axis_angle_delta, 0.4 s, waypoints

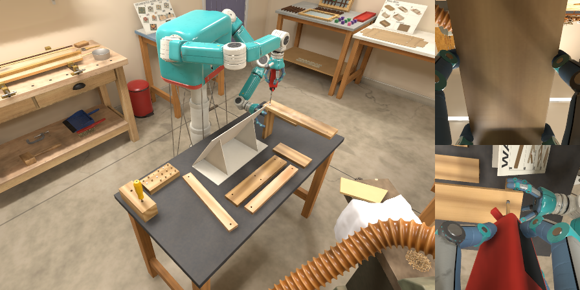R 450 13 373, 0 1 -100, -58 81 0, 35, tips 0 -23 122, 24 0 122, 0 25 122, -25 0 122. L 448 33 138, 96 -26 1, 19 68 -71, 108, tips 0 60 124, 61 0 124, 0 -61 124, -60 0 124. Base. Camera 811 -1255 1033, -36 67 -65, 88 48 1

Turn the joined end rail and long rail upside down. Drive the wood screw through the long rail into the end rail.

right position: 0.1 -0.1 -1.6; rotation: 0.61 0.39 -0.69 0.7; gripper: 2.1; thumb: 0.0 3.2 -2.3; index: -4.3 0.0 -3.6; middle: 0.0 -4.4 -3.6; ring: 4.4 0.0 -3.6
left position: 0.0 0.1 -0.5; rotation: -0.42 -0.91 0.05 0.6; gripper: 9.3; thumb: 0.0 -4.2 -0.5; index: -6.2 -0.1 -1.6; middle: -0.3 6.2 -1.6; ring: 6.2 -0.1 -1.7
base: 0.0 0.0 0.0
